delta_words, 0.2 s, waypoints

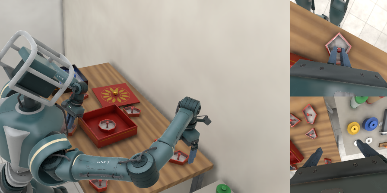R 220 862 955, 0 100 1, 53 1 -85, 110. L -290 1065 1306, -25 93 -26, -72 0 70, 13. Base. Camera 1103, 5 55 84, 100 -9 0

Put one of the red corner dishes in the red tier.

R right 0 L up 24 tipaway 0 close 13 B500500500
